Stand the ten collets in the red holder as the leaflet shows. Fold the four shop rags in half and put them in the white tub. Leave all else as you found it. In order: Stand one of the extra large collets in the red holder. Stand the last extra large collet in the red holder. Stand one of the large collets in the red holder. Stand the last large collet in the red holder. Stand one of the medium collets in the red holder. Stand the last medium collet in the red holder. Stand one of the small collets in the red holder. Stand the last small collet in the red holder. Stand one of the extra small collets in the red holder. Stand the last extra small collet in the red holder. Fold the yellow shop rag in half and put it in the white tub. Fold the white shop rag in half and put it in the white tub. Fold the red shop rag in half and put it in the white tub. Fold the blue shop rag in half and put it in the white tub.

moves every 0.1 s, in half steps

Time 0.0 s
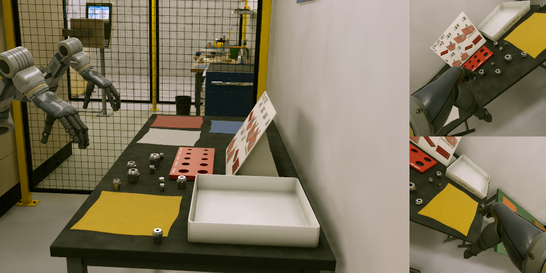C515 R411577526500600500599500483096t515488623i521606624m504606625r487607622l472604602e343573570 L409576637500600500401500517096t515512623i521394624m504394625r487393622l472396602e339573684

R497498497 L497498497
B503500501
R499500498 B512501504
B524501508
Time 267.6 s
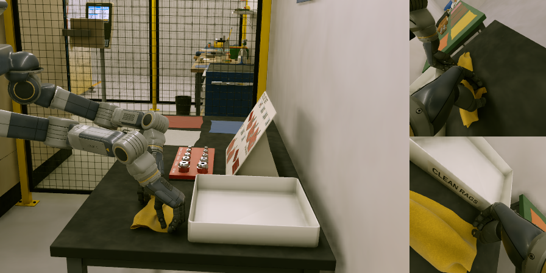C515 R481629510490600500599510495004t515538624i521556625m504557625r487557621l472559609e398579554 L461629554500600500501500600026t515474625i524434626m506433625r490460566l479461560e415585638

Lt500493500i500506500m500505500
Rm500499501 Li500506500m500505500
Lt499492499i500506500m500505500
Lt500492499i500506500m500505500
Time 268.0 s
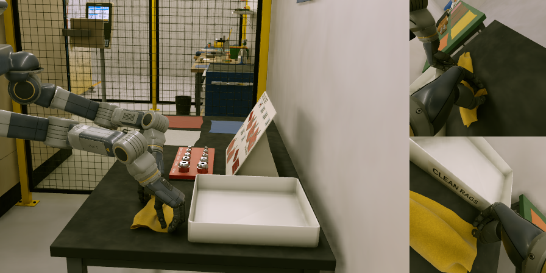C515 R481629510491600500599509495004t515538624i521556625m504556625r487557621l472559609e398579554 L461629554500600500501500600015t515470625i524441626m506439625r490460566l479461560e415585638

Lt500492499i500506500m500505500
Li500507500m500505500
Lt500494499i500507499m500506499
Lt500494499i499508498m500506499
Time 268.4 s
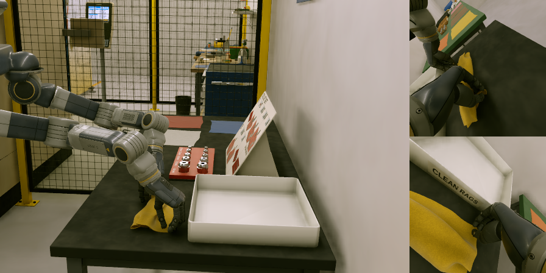C515 R481629510491600500599509495004t515538624i521556625m504556626r487557621l472559609e398579554 L461629554500600500501500600005t515465625i524447626m506443626r490460566l479461560e415585638

Lt500495499i499506498m500506499
Lt500498499i499503499m500507499
Lt501490497i498505498m500505497
Lt503475490i496511495m499511493r500499498l500500498
Lt505462482i494518492m498517489r500500497l501500497
Lt506458478i493520490m498520488
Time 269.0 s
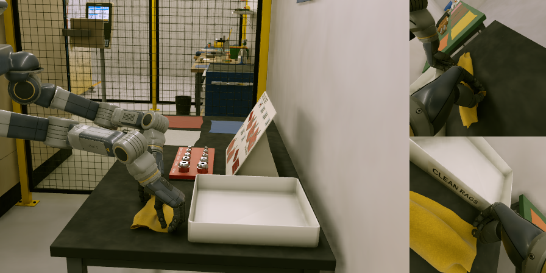C515 R481629510491600500599509495004t515538624i521556625m504556626r487557621l472559609e398579554 L461629554500600500501500600000t514463624i524450626m506447625r490459564l479461558e415585638

Lr500500497l501499497
Rm501500500 Lm497518489r500500497
Ll500500498
Lm498519489r500500497l500500498
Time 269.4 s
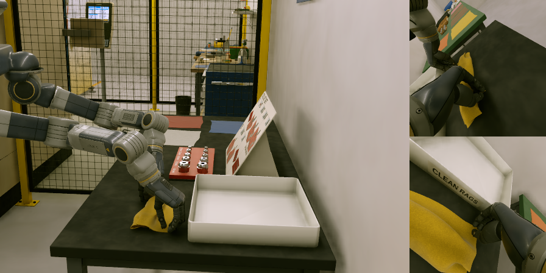C515 R481629510491600500599509495004t515538624i521556625m504556625r487557621l472559609e398579554 L461629554500600500501500600000t514462624i525450626m507447625r491460561l479460555e415585638

Ll500500498
Rm499500500 Lr500499497l500499498
Ll500499498
hold
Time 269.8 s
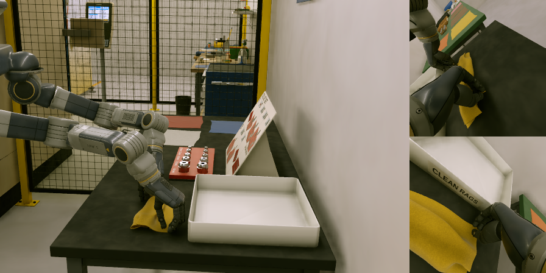C515 R481629510490600500599510495004t515538624i521556625m504557625r487557621l472559609e398579554 L461628554500600500501500600000t514462624i525450625m506447625r491459558l479459552e415585638

Lr499499499
Lr499499499l500499499
hold
Lr500499499
hold
Lr500499499
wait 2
Rm500499501 L495496503
L488488505
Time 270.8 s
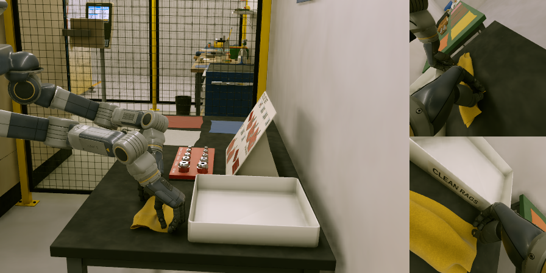C515 R481629510490600500599510495004t515538624i521556625m504556625r487557621l472559609e398579554 L460628554500600500501500600000t513462624i525450625m506447626r490457556l478458551e415585638

L484478506
L479470507
Rm501500501 L477468508e497486518
L476468510
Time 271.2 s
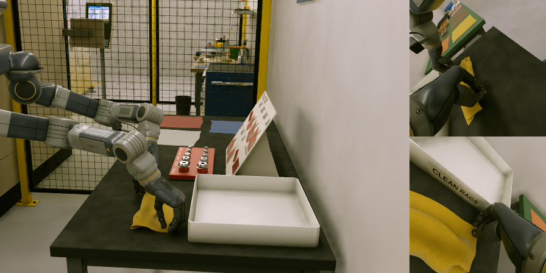C515 R481629510490600500599509495004t515538624i521556625m504556626r487557621l472559609e398579554 L456622556500600500501500600000t513462624i525451625m506446626r490457556l478458551e414584642

L478468511
L479468509
L477470508
L477470508
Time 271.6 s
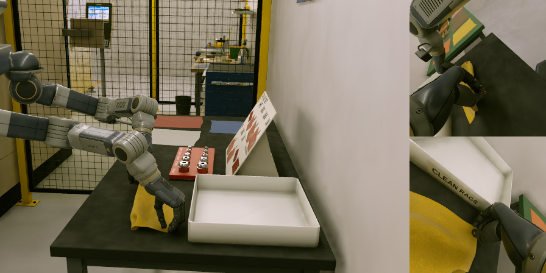C515 R481629510491600500599509495004t515538624i521556625m505556626r487557621l472559609e398579554 L451615559500600500501500600000t513462624i525451625m506446626r490457556l478458551e413582646

Rm499500500 L479470507
L482474505
L486480505
L489486503
